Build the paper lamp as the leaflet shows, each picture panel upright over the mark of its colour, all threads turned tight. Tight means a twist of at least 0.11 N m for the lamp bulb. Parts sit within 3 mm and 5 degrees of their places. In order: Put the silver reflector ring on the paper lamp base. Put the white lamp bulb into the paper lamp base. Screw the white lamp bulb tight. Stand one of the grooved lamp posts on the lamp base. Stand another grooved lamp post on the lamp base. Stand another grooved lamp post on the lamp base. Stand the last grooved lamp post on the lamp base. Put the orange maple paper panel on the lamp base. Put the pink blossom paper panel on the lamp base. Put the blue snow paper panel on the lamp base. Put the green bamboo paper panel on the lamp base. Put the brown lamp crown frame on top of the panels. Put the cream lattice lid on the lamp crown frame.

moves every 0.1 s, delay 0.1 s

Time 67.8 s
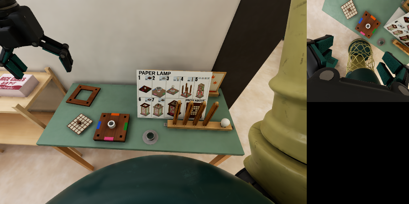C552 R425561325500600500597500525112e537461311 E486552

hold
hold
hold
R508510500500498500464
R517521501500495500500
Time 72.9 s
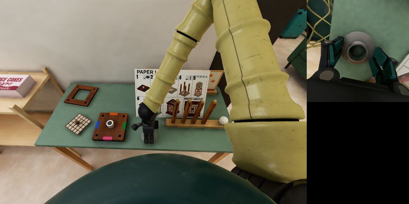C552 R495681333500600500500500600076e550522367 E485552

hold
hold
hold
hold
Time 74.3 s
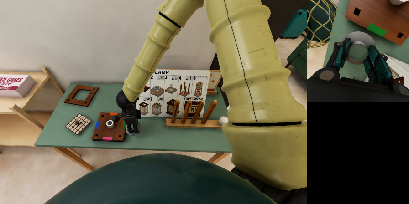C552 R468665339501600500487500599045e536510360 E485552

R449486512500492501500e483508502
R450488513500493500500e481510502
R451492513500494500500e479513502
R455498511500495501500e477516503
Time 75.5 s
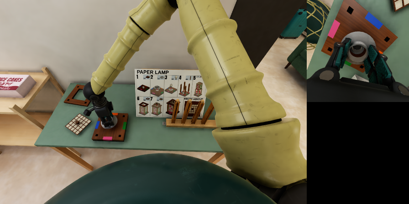C552 R438664346500600499473501596045e521520362 E485552

R500504498
R501505498
R501505499
R500505499
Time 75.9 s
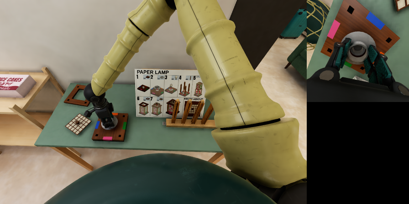C552 R438666345500600499473501596045e520521362 E485552

R500505500
R500505500
R500505500
R500505499e498504501
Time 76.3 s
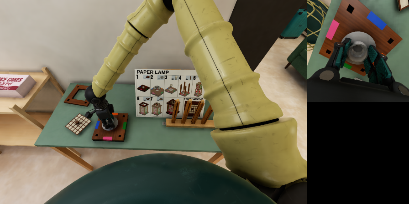C552 R438669345500600499473501596045e519523362 E485552

R500505499e498505501
R500505500e497504501
R500506500e497504501
R500506500e497504501
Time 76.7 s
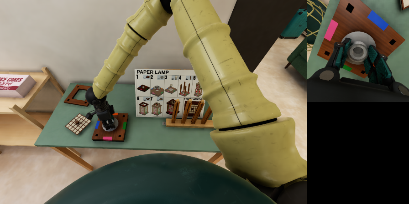C552 R438671345500600499473501596045e518525363 E485552

R500506500e496504500
R499505500e497503500
R499504499e499503501
R500502500e499501500
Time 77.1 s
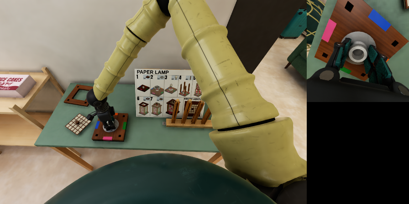C552 R438673345500600500473500596045e517526363 E485552

R500500500
hold
R500500500
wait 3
R500500500500500500527
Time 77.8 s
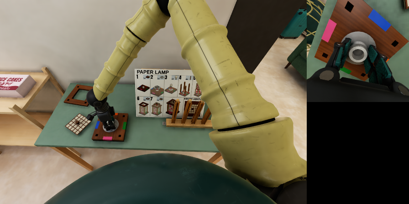C552 R438673345500600500473500596045e517526363 E485552

hold
hold
hold
hold
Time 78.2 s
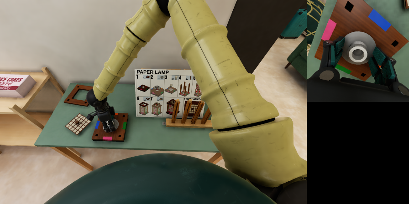C552 R438673345500600500473500596072e517526363 E485552

hold
R501486500
R505472500
R518463500500498500500e529473496
R533462500500497500500e542470496
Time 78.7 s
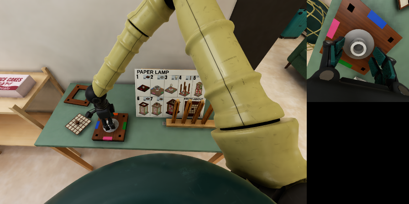C552 R442663345500600500472500596072e524518362 E485552

R542465501500497500500e549472496
R545468501500497500500e552475495
R546470501500497499500e554477493
R548471501499497499500
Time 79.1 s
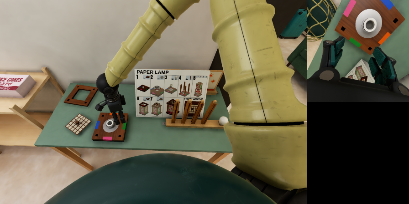C552 R461649346499600501468499595072e545506359 E485552

R549472500499496499500
R549472501499496499500e560483486
R548472501500496499500e562487485
R548472501500495499500e563489481
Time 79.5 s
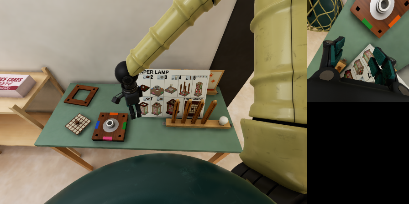C552 R482636347499600500462499593072e572498353 E485552

R549473501500495499500e564491477
R549473500499496499500e566495474
R550475500499496499500e566499472
R551478501500495499500e566503470
